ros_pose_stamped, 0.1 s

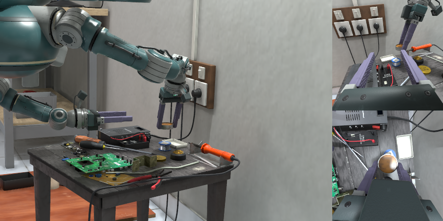R 396 -341 98, 25 23 -94, 69 -72 1, 46. L 360 -202 119, 65 -76 0, -76 -65 0, 66. Camera -1234 -920 504, 92 33 -20, 34 -94 3
right_pose: {position: {x: 0.3960, y: -0.3406, z: 0.0980}, orientation: {x: -0.914, y: -0.366, z: -0.162, w: 0.061}}
right_gripper: {position: 0.0464}
left_pose: {position: {x: 0.3602, y: -0.2020, z: 0.1190}, orientation: {x: 0.641, y: -0.299, z: 0.642, w: 0.297}}
left_gripper: {position: 0.0660}

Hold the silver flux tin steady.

right_pose: {position: {x: 0.3929, y: -0.2820, z: 0.1214}, orientation: {x: -0.921, y: -0.349, z: -0.163, w: 0.063}}
right_gripper: {position: 0.0364}
left_pose: {position: {x: 0.3610, y: -0.2024, z: 0.1185}, orientation: {x: 0.643, y: -0.299, z: 0.640, w: 0.296}}
